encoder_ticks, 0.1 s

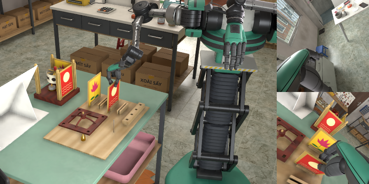R joints 101 127 -122 127 36 -91 118, 160 -577 152, 0 0 -100, -33 -94 0, 0, tips 15 39 125, 24 54 126, 6 55 125, -10 40 62, -21 40 56. L joints 117 8 -88 81 -101 89 -106, 488 -92 483, 0 0 -100, -100 0 0, 96, tips 15 12 123, 21 -106 124, 4 -106 125, -13 -107 122, -28 -104 102. Torso joints 363. Base. Camera 1775 -303 1056, -86 -8 -50, -11 99 3
3194,3495,660,3494,2463,1017,3396,0,15,39,125,24,54,126,6,55,125,-10,40,62,-21,40,56,3380,2134,1052,2973,897,3063,838,96,15,12,123,21,-106,124,4,-106,125,-13,-107,122,-28,-104,102,363,0,0,2048

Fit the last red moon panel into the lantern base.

3192,3500,673,3500,2469,1010,3388,0,15,48,122,23,48,124,6,52,124,-10,40,61,-21,40,55,3380,2134,1052,2973,897,3063,838,96,15,12,123,21,-106,124,4,-106,125,-13,-107,122,-28,-104,102,363,0,0,2048
